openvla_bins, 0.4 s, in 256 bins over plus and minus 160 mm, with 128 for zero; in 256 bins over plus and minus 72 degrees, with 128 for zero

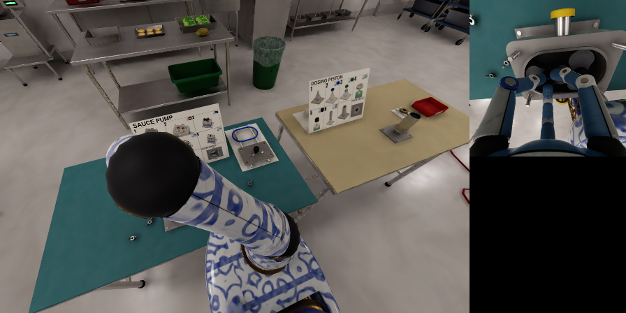R -250 156 687, 0 58 82, 96 22 -15, 12, tips 0 -12 144, 16 4 145, -12 7 144. Base. Head -20 54. Camera 809, 0 -58 -81

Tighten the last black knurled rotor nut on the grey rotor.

128 125 124 128 125 124 16 128 118 131 140 133 133 117 135 134 128 128 128 128 128
